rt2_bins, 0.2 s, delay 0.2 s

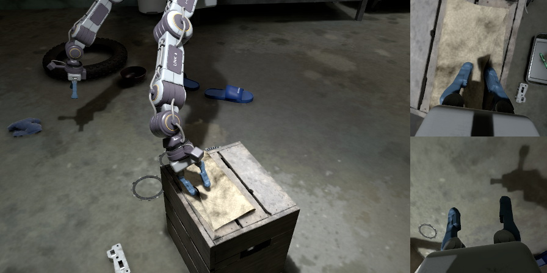R 487 -25 238, 24 0 -97, 0 -100 0, 72. L 223 736 322, -28 50 -82, 96 9 -27, 23. Base. Camera 418 1260 928, -29 -72 -62, -93 37 0

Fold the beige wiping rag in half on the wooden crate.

0 128 128 128 128 128 128 0 123 113 145 119 122 125 88 128 128 128
